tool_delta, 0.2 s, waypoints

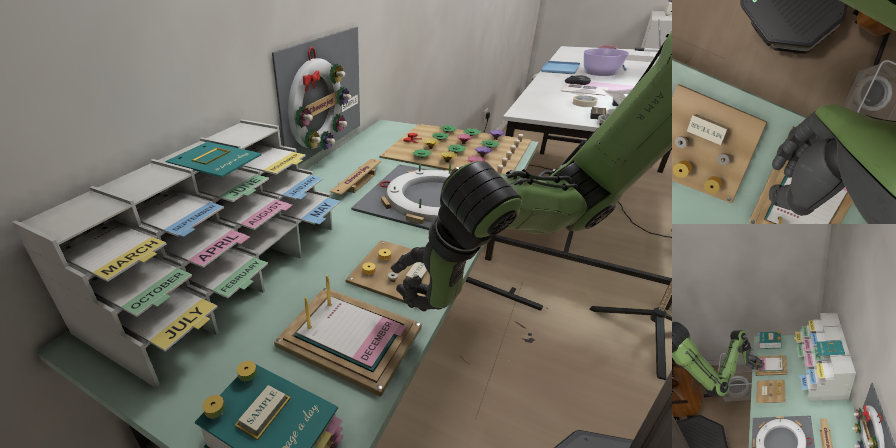R 84 433 525, -61 50 61, 38 86 -33, 16, tips 14 31 124, 24 62 125, 6 62 125, -10 40 66. Base. Camera 518, -3 53 85, 100 5 0

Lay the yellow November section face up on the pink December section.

R500500500500500500499t500500500i500500500m500500500r500500500 B500500438
